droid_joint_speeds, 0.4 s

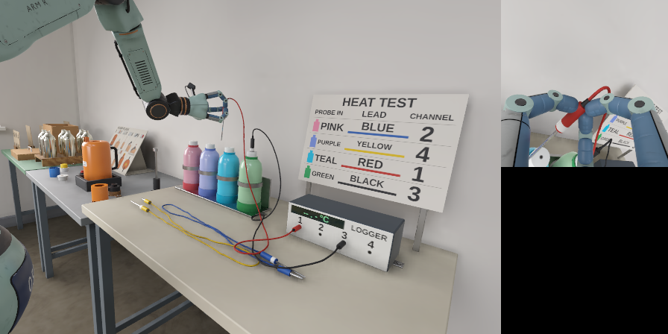R joints -37 39 97 -132 67 -129, 654 289 358, 99 -12 2, -12 -98 15, 8, tips 0 -17 132, 8 5 130, -7 6 131. Torso joints 282. Base. Camera 97 -516 345, 63 75 -20, 77 -64 6

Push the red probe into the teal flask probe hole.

[0.02, 0.04, -0.08, -0.01, -0.04, -0.02, 1.00, 0.000, 0.000, 0.000, 0.000, 0.000, 0.000, 0.000, 0.000, 0.000, 0.000, 0.000, 0.000, 0.000]
